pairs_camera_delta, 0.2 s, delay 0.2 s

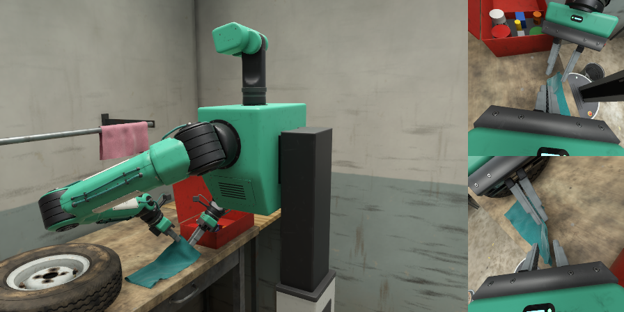R -165 338 1438, -59 79 -17, -27 1 96, 30. L -223 319 1420, 53 68 51, 59 13 -80, 2. Base. Camera 656, -2 -98 -17

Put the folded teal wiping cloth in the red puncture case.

R: position x=-10 y=+14 z=-3 rotation rx=+0.1 ry=+0.0 rz=+0.0 | L: position x=+0 y=+0 z=+0 rotation rx=+0.0 ry=+0.1 rz=+0.0 grip=-2
